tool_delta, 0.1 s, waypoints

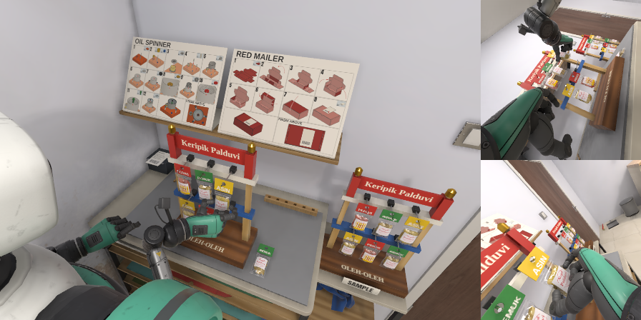R -39 551 532, 33 18 93, 94 1 -34, 30, tips 16 16 110, 16 78 110, 6 45 63, -10 43 56, -22 42 51. L -340 678 525, 39 54 75, -75 66 -8, 39, tips 15 -9 115, 15 -84 116, 6 -43 74, -10 -40 66, -21 -39 59. Base. Camera 841, 2 59 81, 100 -3 0

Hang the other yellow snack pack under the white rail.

R501500512500500500485t500505499i501496498m500500500r500500500l500500500 L500499499500500500501t500500500i499500500m500500500r500500500l500500500 B500500500
